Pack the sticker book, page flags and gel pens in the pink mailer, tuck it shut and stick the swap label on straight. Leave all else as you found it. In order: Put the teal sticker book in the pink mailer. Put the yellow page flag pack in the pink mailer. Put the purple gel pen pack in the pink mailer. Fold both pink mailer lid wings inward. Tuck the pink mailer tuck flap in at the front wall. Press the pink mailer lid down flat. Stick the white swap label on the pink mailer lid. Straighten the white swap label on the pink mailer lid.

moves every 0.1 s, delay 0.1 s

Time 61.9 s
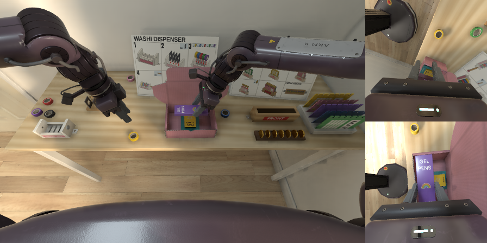C557 R512627342459591499499500600043e596541295 L453611323525597501474506596031e384529270 E500556

L493497496504516499500
L497498497502508500500
hold
hold
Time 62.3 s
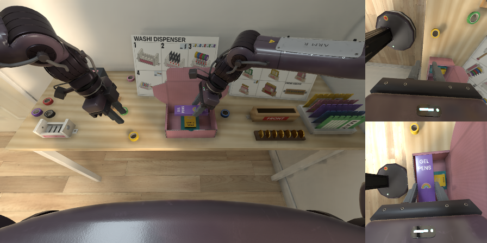C557 R512627342459591499499500600043e596542295 L450610322526597500498500600031e382530266 E500556

hold
hold
L501500499
L502500499
hold
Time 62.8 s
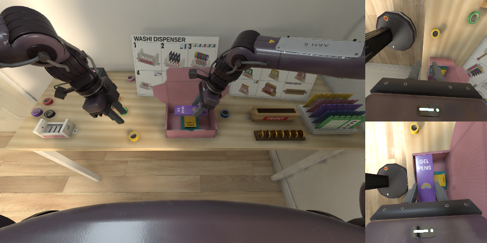C557 R512627342459591499499500600043e596542295 L450611322526597500498500600031e382530267 E500556

L501499499
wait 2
R498507503
R495516508
R492526513
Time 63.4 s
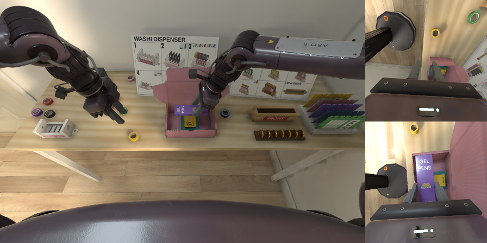C557 R512628343459591499499500600043e595542296 L450610322526597500498500600031e382530267 E500556

R491534516
R494539510
R498537504
R501528500
